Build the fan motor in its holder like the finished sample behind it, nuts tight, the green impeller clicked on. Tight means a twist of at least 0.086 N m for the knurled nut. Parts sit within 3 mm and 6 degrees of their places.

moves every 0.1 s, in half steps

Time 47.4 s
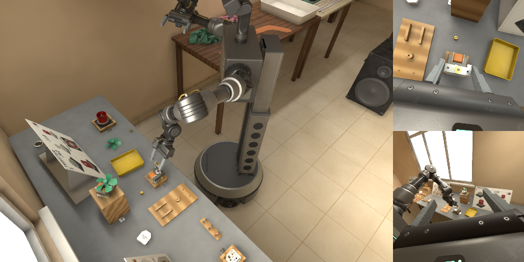C547 R471662572473507404405486526110e475692687 L454775443462586465432500573061e499668431

L500500500
hold
hold
hold
L500506498
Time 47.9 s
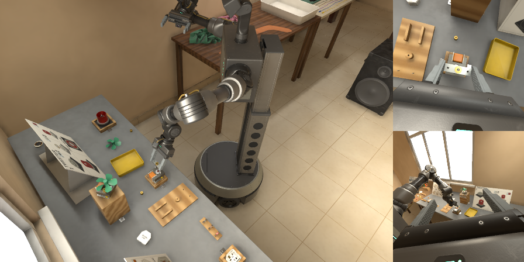C547 R471662572473507404405486526110e475692687 L454775443462586465432500573061e499668431

L500514500
L500520500
L498518502
L500512500
hold
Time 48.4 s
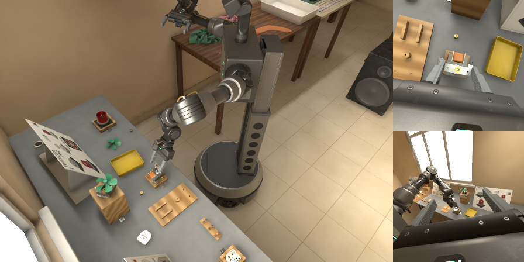C547 R471662572473507404405486526110e475692687 L453779443462586465432500573061e497671431

hold
hold
hold
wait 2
L498500502
hold
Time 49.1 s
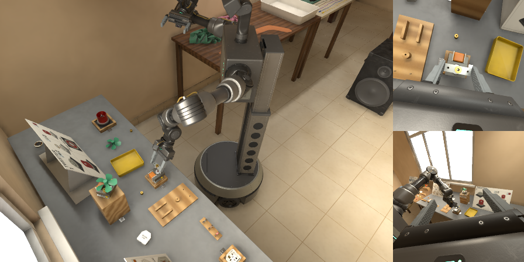C547 R471662572473507404405486526110e475692687 L454779443462586465432500573061e497671431

hold
hold
hold
L502510500
L502522500
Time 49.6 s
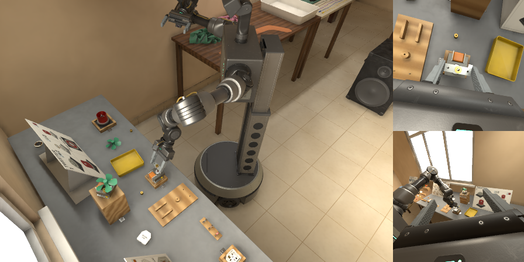C547 R471662572473507404405486526110e475692687 L453781443462586465432500573061e497671431

L500528500
L500526500
L500526500
L500524500
L500516502
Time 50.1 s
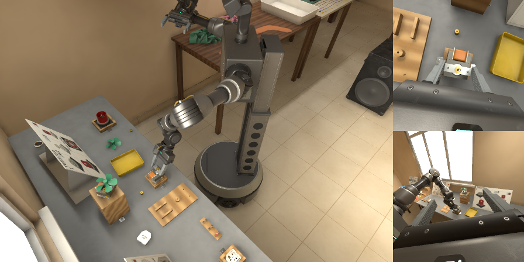C547 R471662572473507404405486526110e475692687 L453787443462586465432500573061e494676432

hold
hold
L500500500
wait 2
L500500500500500500512
hold
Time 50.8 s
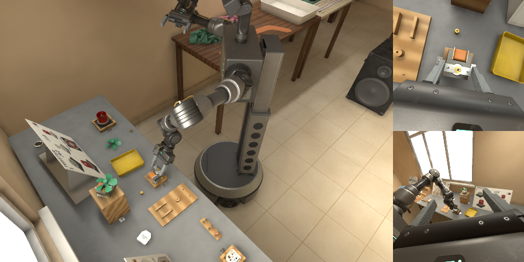C547 R471662572473507404405486526110e475692687 L453788443462586465432500573062e494677432

hold
hold
hold
hold
L500476500
L500450496500502500500e528468487
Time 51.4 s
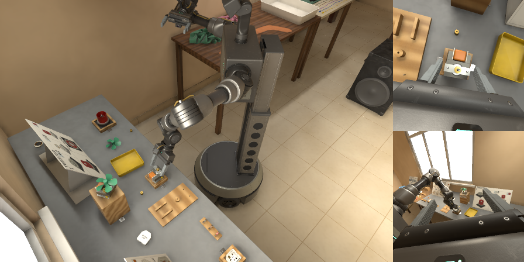C547 R471662572473507404405486526110e475692687 L453785443462586465432500573073e494676432

L505428470498510502500e577470452
L510424442496520504500e628486422
L514436424496528506500
L514452424496528508500
L510472444496522506500
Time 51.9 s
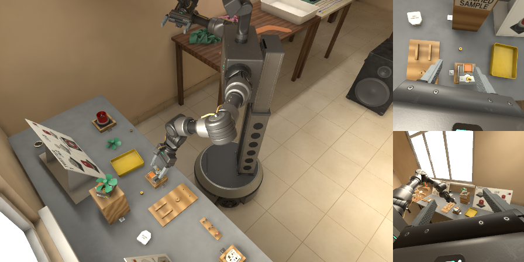C547 R472662571473507404405486526110e475692687 L456769428453583471447499584073e525676415

L503484468496514504500
L498492488
L498496496498502502500
L500498496
L502500496
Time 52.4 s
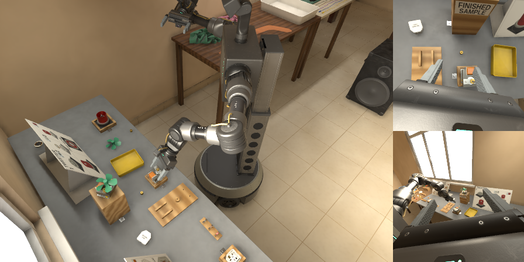C547 R471662572473507404405486526110e475692687 L456768426450582472451500587073e536684411

hold
hold
hold
B500500501
B501500507
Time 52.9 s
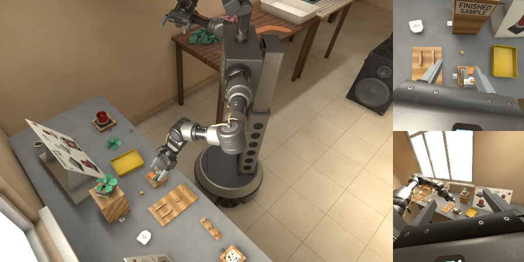C547 R471662572473507404405486526110e475692687 L456768425450582471450500587073e536684411

B503500516
B505500526
R498500496 L500502498 B506500534
L502500498 B507500542
B508500550
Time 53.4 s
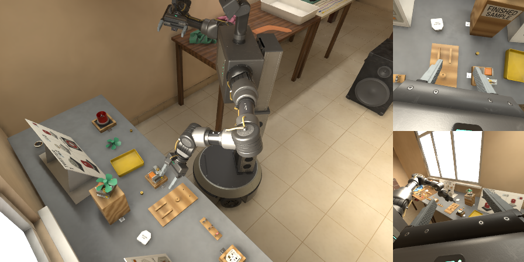C547 R468662560484507401402486515110e461692676 L471768413454582466441500580073e550685408

L502500498 B510500556
L502500498 B511501563
B512501568
B512501573
R502500498 L502500500 B513501577
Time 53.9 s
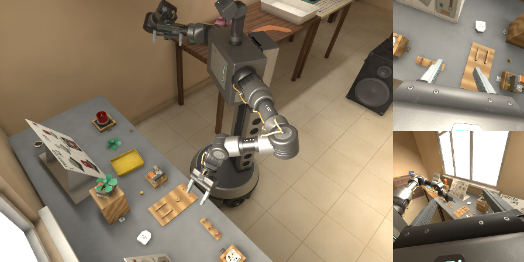C547 R468662534509507401402486490110e433692647 L507768392464582456423500563073e583685407

B514501580
L502500500 B515501582
B515501584
B515501586
L502500500 B515501586
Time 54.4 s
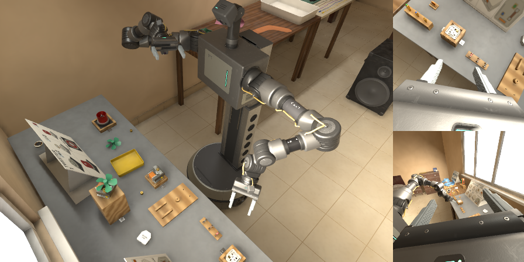C547 R475662503539507408409486461110e408692601 L556768380479582447407500537073e624686418

B514501583
B514501582
B513501578
B513501574
B512501570
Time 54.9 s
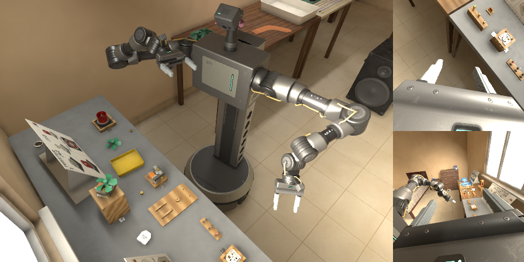C547 R491662478563507423424486436110e399692551 L603768383495582443400500509073e659686439

B511501563
L498498500 B510501557
B509501550
B508501543
B506501535
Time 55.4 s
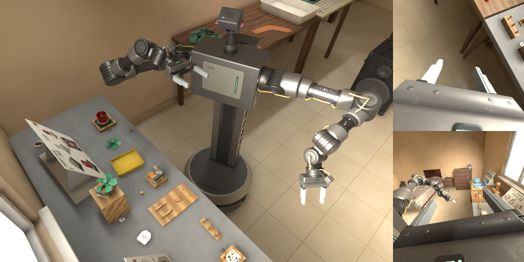C547 R504662465576507435436486424110e401692516 L631768391505582443400500491073e677685458

R498498502 L498500500 B504501527
B503500518
R496498504 L496498500 B502500509
hold
hold
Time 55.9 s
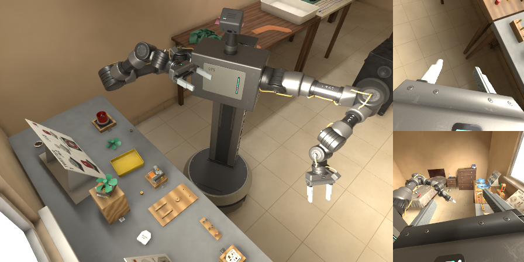C547 R509662461579507440441486421110e403692507 L639768394508582443401500485073e682684464

hold
hold
R502500500
hold
hold
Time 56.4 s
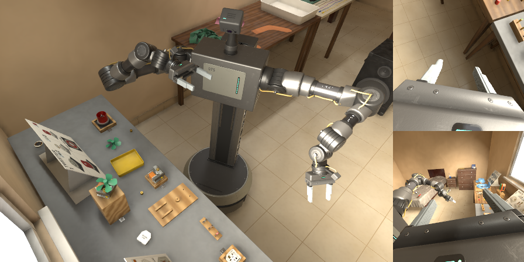C547 R509662461579507440441486421110e403692507 L639768394508582443401500485073e682684464

hold
hold
hold
R486526492504500506460
R473554481510500514460
R457580473515500522460
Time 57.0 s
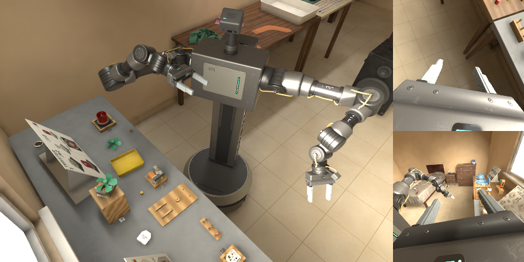C547 R505669459579514440442485420083e401694508 L639768394508582443401500485073e682684464

R451590471517500524460
R445602466519500529460
R443606464519500529473
R443606464521498531500
R441608464521498531500
